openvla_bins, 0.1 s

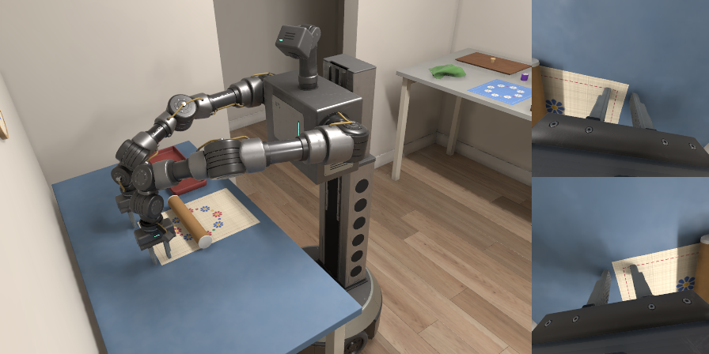R -440 157 1485, 7 84 54, 85 -33 41, 35. L -327 252 1326, 7 84 55, -85 33 -41, 35. Base. Camera 923, -7 -84 -54

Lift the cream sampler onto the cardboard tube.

130 128 129 128 128 128 34 130 127 129 128 128 128 34 128 128 128
